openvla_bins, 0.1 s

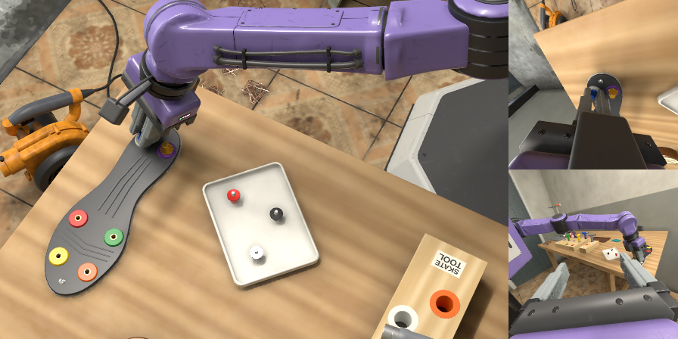R 10 -418 1105, 21 88 -42, -98 19 -7, 94. L -144 -51 1120, -30 47 83, 57 79 -24, 11. Camera 1738, -3 -49 -87

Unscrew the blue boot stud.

128 128 128 128 128 128 255 128 128 128 140 109 93 0
